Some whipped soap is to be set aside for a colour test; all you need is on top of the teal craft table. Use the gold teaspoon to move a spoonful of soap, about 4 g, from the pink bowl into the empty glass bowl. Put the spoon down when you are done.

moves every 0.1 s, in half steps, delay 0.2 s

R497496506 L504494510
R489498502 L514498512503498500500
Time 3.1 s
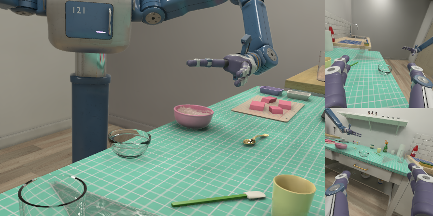C515 R373552432596505473475473407126t500425646i512574647m488574647e332486501 L532531463430505429429491570126t500575645i512426647m488426647e562471567

hold
hold
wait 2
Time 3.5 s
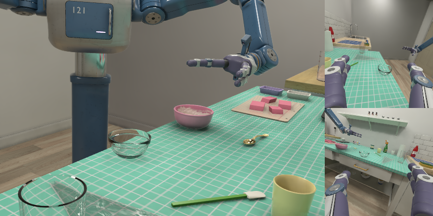C515 R372552432596505473475473407126t500425646i512574647m488574647e332486501 L533531463430506429429490569126t500575645i512426647m488426647e562471567

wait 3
Lt500499500i500501500m500501500
L502496511500500497500t500488500i500512500m500512500
L501496513499502493500
L501498516495506486500t500490500i500511500m500511500
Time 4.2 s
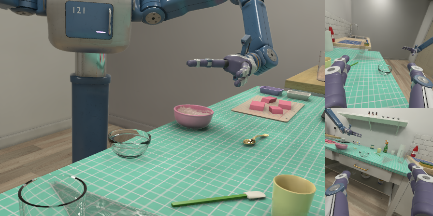C515 R372552432596505473475473407126t500425646i512574647m488574647e332486501 L533531463430506429429491569126t500574646i512427647m488427647e562471567

L499502517490510477500t500493499i500511499m500511499
L496506520484514468500t500494500i500511500m500511500
L494508522482518463500t500494500i500511500m500511500
L495508524477520458500t500494500i500512498m500512498
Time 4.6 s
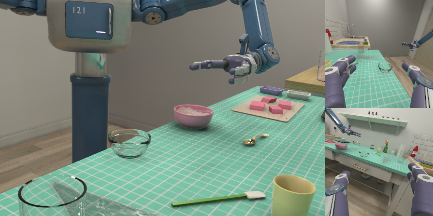C515 R372552432596505473475473407126t500425646i512574647m488574647e332486501 L532532465427511432432504574100t500560646i512444647m488444647e562470567

L496510525476522457500t500493500i500512495m500512495
L499510525477522458500t500492500i500513489m500513489
L501512524477524458500t500491499i500513486m500513486
L503512524477524458500t500491496i500511489m500511489
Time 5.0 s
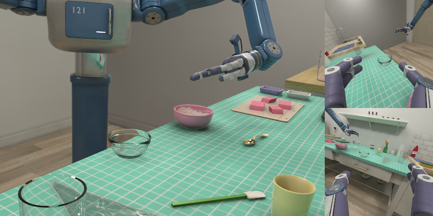C515 R372552432596505473475473407126t500425646i512574647m488574647e332486501 L530536468422523441451536579077t500553646i512459643m488459643e561469567

L506512524477526458500t500491492i500510494m500510494
L509512524477526461500t500490488i500509498m500509498
L510512523476528460500t500488488i500505500m500505500
L513512523477528461500t500490491i500505500m500505500
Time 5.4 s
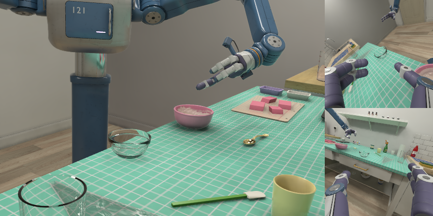C515 R372552432596505473475473407126t500425646i512574647m488574647e332486501 L531539471421537451480561577050t500540640i512473631m488473631e560466566

L515510525477528461500t500492496
L518510525477530461500t500494499
L520512522479532462500t500495500
L522510521479532462500t500496500
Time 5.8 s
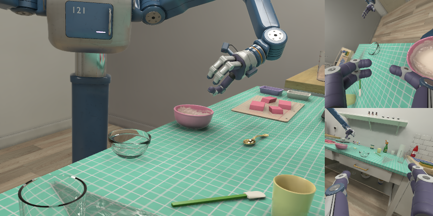C515 R372552432596505473475473407126t500425646i512574647m488574647e332486501 L533543474424551459515575565032t500528629i512479631m488479631e559464565

L522510521480532464500t500495499i500502499m500502499
L526508522479532465500t500499500i500501500m500501500
L529506522480532467500t500497499i500504499m500504499
L532506520480536464500t500499500i500501500m500501500
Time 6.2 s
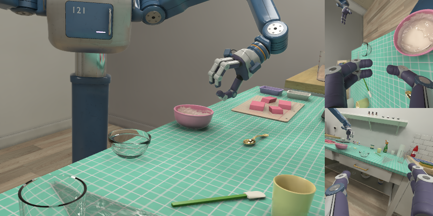C515 R372552432596505473475473407126t500425646i512574647m488574647e332486501 L538547476431565468549575544025t500522629i512480630m488480630e558462564

L533504518483536464500i500499501m500499501
L533504518484536465500t500500501i500498501m500498501
L536502518483538464500
L538500517484536465500
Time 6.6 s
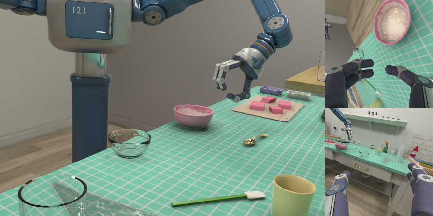C515 R372552432596505473475473407126t500425646i512574647m488574647e332486501 L545549478441577474576563516023t500521629i512481630m488481630e557460563

L538498517486536467500
L539496516487538468500
L541494514488538467500
L542492513490540466500
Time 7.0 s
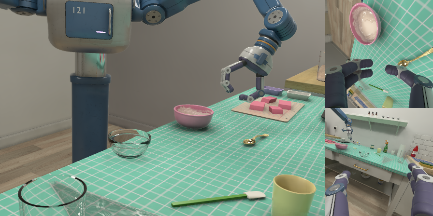C515 R372552432596505473475473407126t500425646i512574647m488574647e332486501 L553550480455587479589543486024t500521630i512480631m488480631e556458563

L543492511491540467500
L543490511491540467500
L541488511491538470500
L535488511494532476500
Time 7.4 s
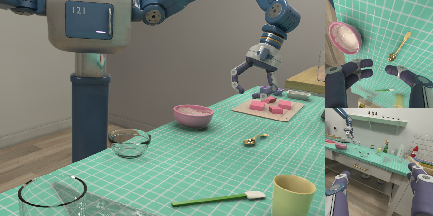C515 R372552432596505473475473407126t500425646i512574647m488574647e332486501 L562549480471594483588519456024t500521630i512480631m488480631e554456563

L528490512496524481500
L517494512499514487500
L509496513499506493500
L505496512499502496500
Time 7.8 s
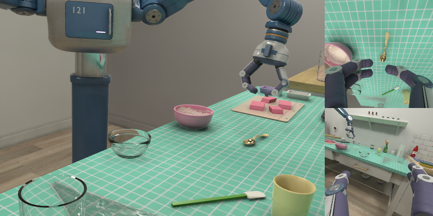C515 R372552432596505473475473407126t500425646i512574647m488574647e332486501 L569548480483597483578503437024t500521630i512480631m488480631e554455563

hold
hold
hold
hold
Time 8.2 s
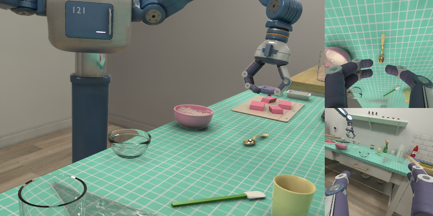C515 R372552432596505473475473407126t500425646i512574647m488574647e332486501 L570548480485597483576500435024t500521630i512480631m488480631e554455564

L499496514
hold
L499496514
L499496514
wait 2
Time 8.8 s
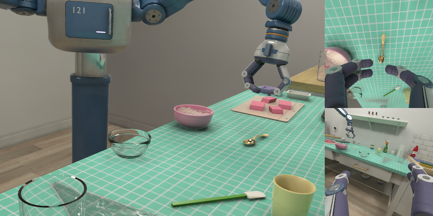C515 R372552432596505473475473407126t500425646i512574647m488574647e332486501 L570548480485597483576500435024t500521630i512480631m488480631e554455564

R497502506 L501502513
R497514506e525544482 L501514513e479520445
R497532506e525562482 L500532511e479536445
R498544504e526574481 L500544511e479546445
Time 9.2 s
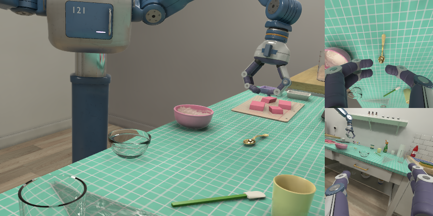C515 R372554432596505473475473407126t500425646i512574647m488574647e332488501 L570549480485597483576500435024t500521630i512480631m488480631e554456564

R498548504e529578478 L500548511e482548446
R498542504e526574481 L501542513e481546447
R497532506e523566484 L501532513e481542450
R497520506e519554488 L500520511e479536454
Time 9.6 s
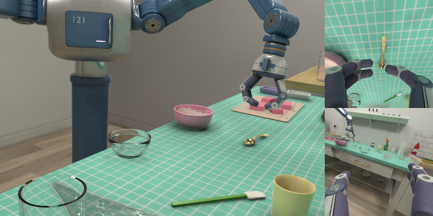C515 R372564432596506473475474407126t500425646i512574647m488574647e333498501 L570560480485597483576501435024t500521630i512480631m488480631e554465563

hold
hold
hold
hold
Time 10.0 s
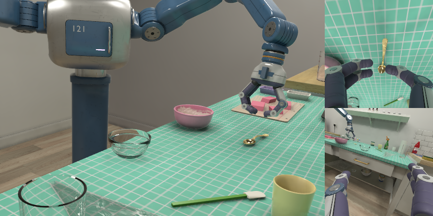C515 R372567432596505473475473407126t500425646i512574647m488574647e332501501 L570562480485597483576500435024t500521630i512480631m488480631e554470564

hold
L502506511
L505516512
L511530512500500500500
L515544510
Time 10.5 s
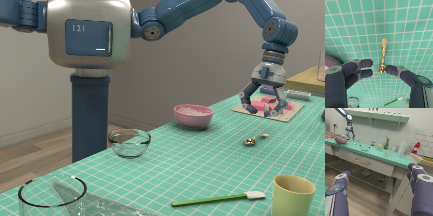C515 R372567432596505473475473407126t500425646i512574647m488574647e332501501 L570564480485597483576500435024t500521630i512480631m488480631e554470563

L515546508500502500500
L512542508
L508534509
L502526511
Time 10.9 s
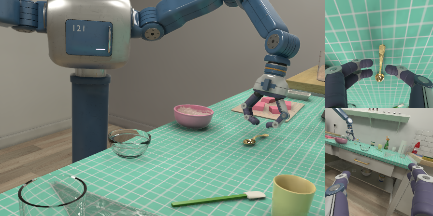C515 R372567432596506473475473407126t500425646i512574647m488574647e332501501 L573573480484597483575501434024t500521630i512480631m488480631e554475558

L500514511
L500506511
hold
Li500499501
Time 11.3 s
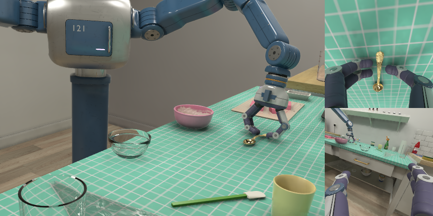C515 R372567432596505473475473407126t500425646i512574647m488574647e332501501 L574579479484597483575500434024t500521630i512481630m488480631e554477556

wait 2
L501502510
L501504510i500498502
hold
Li500498503
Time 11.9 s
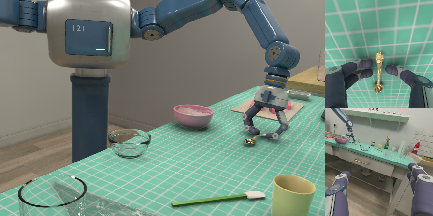C515 R371567432596505473475473407126t500425646i512574647m488574647e332501501 L574579479484597483575500434024t500521630i512481629m488480631e554477556

hold
Li500498504
Lt500497500i500502503m500503500
L501500510t500497499i500500501m500502499
L501498510t500495498i500502500m500504498
Lt500494497i500504499m500505498
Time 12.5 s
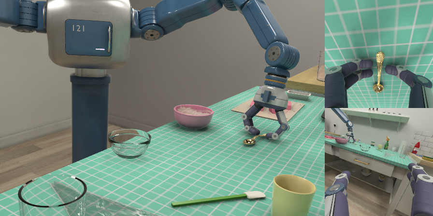C515 R371567432596505473475473407126t500425646i512574647m488574647e332501501 L574579480485597483575500434021t500519630i512481629m488482631e554477555

L501496510
Lt500496499i500503500m500503499
Lt500503502i500499502m500497501
Lt500499503i500502502m500503502
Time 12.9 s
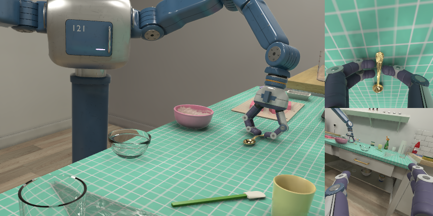C515 R372567432596505473475473407126t500425646i512574647m488574647e332501501 L574579479484597483575500434011t500513627i512485629m488486629e554477556

Lt500498502i500503502m500503502
Lt500496501
Lt500496500i500504501m500505500
Lt500496500i500504501m500505500
Lt500501500i500502501m500505500
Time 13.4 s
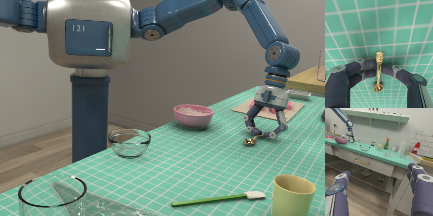C515 R372567432596505473475473407126t500425646i512574647m488574647e332501501 L574579479484597483575500434007t500512630i512488630m488489631e554477556

Lt500500499i500501500m500501499
Lt500498497i500502498m500502497
Lt500497498i500501499m500501498
Lt500496498i500502499m500502499
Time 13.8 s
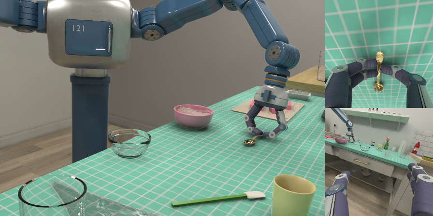C515 R372567432596505473475473407126t500425646i512574647m488574647e332501501 L574578479484597483575500434005t500512630i512489630m488491631e554477556

hold
Lt500497499
hold
hold
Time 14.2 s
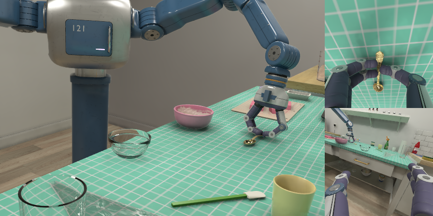C515 R372567432596505473475473407126t500425646i512574647m488574647e332501501 L574578479484597483575500434002t500510628i512490630m488491630e554477556

L500494511
L498486513
L495466513501498499500
L488446517503494500500i500503499m500503499
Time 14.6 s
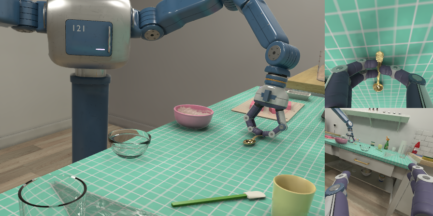C515 R372567432596505473475473407126t500425646i512574647m488574647e332501501 L574578479484597483575500434002t500510628i512490630m488492630e554476556

L477428522506490500500
L467420526507486502500t500497498i500504498m500503498
L458428528513478502500
L451444532517470503500t500495498i500504498m500504498
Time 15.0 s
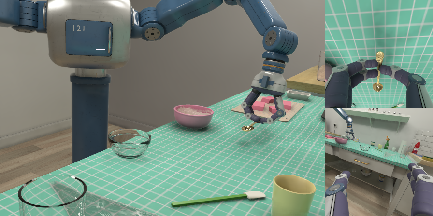C515 R372567432596505473475473407126t500425646i512574647m488574647e332501501 L569564481486598484579502439002t500510629i512490630m488492630e554470564

L444460533520464504500
L442474535521460505500
L439482535523456504500i500505497m500505497
L438484533524454505500
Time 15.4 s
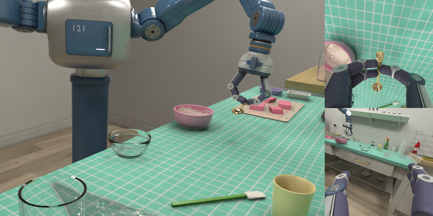C515 R372567432596505473475473407126t500425646i512574647m488574647e332501501 L558556486486599493592510461002t500509629i512490630m488492631e550463567

L438484533524454505500
L439484532523454504500
L442486532523456504500
L441486533524454505500
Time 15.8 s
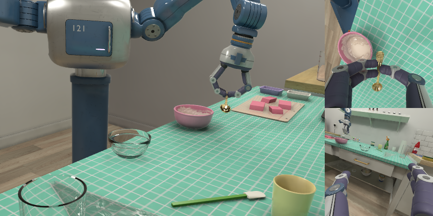C515 R372567432596505473475473407126t500425646i512574647m488574647e332501501 L544553491484599505599516495002t500509629i512490630m488492631e544456564

L439484532524454505500
L441484530521456505500
L439484532523454504500
L441486533523454504500
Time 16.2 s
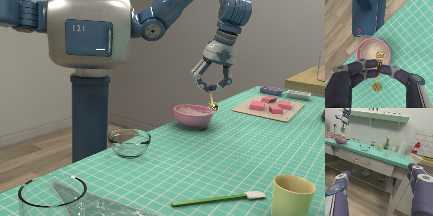C515 R372567432596505473475473407126t500425646i512574647m488574647e332501501 L531550497478596515594516530002t500509629i512490630m488492631e538451562

L441486533524454505500
L444486531521456505500
L445486529521456505500
L444486531521458505500
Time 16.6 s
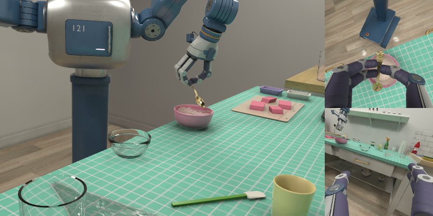C515 R372567432596505473475473407126t500425646i512574647m488574647e332501501 L518547502470593522578511561002t500509629i512490630m488492631e532447562

L448486529521460505500
L455488525518464505500
L471492519511476503500
L485494514507486502500
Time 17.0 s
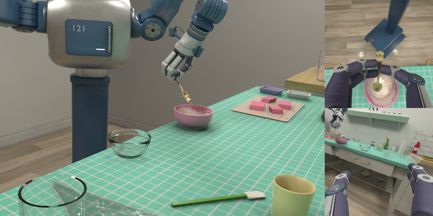C515 R372567432596505473475473407126t500425646i512574647m488574647e332501501 L506545507460588525557502582002t500509629i512490630m488492631e529445563

L495496510
hold
L501498504
hold
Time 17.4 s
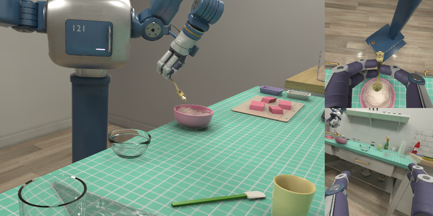C515 R372567432596505473475473407126t500425646i512574647m488574647e332501501 L504544509458587526552500586002t500509629i512490630m488492631e528444563

L504498504501498501500
L511500500508494512500
L519504496516490523500
L526516492521490532500
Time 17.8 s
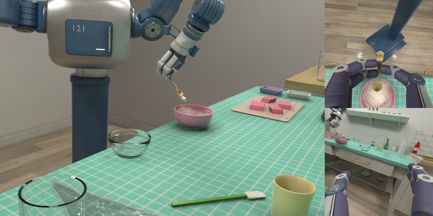C515 R371567432596505473475473407126t500425646i512574647m488574647e332501501 L504544508455585527550499586002t500509629i512490630m488492631e530446562

L527526491521496532500
L523532492519500529500
L516534496513500523500
L511532500508498514500
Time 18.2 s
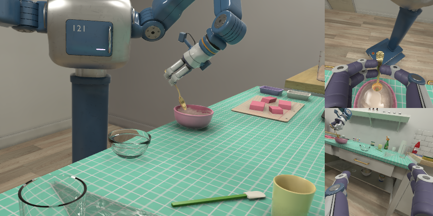C515 R372567432596506473475473407126t500425646i512574647m488574647e332501501 L509549505436567537548497588002t500509629i512490630m488492631e538458551

L508526503503498503500
L504520504496500493500
L500514506489500480500
L497516508481500468500
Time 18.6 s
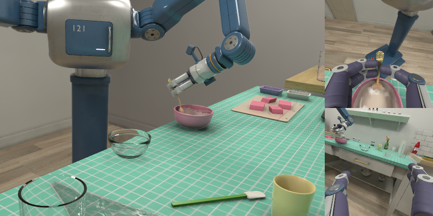C515 R372567432596506473475473407126t500425646i512574647m488574647e332501501 L510556505433563538548497588002t500509629i512490630m488492631e539463546

L498520510476500460500t500497499m500504498
L504524507473498454500t500499500i500503498m500502499
L508526503475498455500
L514524501479500462500
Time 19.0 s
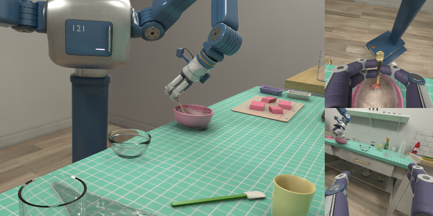C515 R372567432596505473475473407126t500425646i512574647m488574647e332501501 L510561505453585526547498588002t500510630i512490630m488492630e537455553

L519520496480500467500
L517510498483500470500
L515502502484500471500t500498499
L511498506481500468500t500497498m500503498
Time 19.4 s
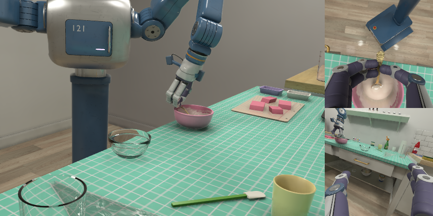C515 R372567432596505473475473407126t500425646i512574647m488574647e332501501 L513566502476596513547500588002t500510630i512491630m488492631e532450555

L507498507479500465500
L501496507477500461500t500496497i500504498m500504497
L497496508477498461500
L495494510479498462500t500495497
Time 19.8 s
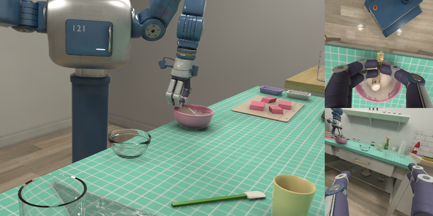C515 R372567432596506473475473407126t500425646i512574647m488574647e332501501 L515566502501600498547501588002t500510630i512491629m488492631e519442556

L493492510479500468500
L493488510484502477500
L493484510489500485500
L496486507495500491500
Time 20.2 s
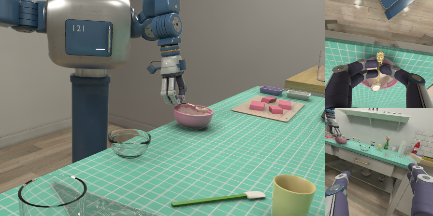C515 R372567432596505473475473407126t500425646i512574647m488574647e332501501 L513564503525596484547503588002t500510630i512491629m488492630e490436554

L497488506496500496500
hold
L500496503
L500496503
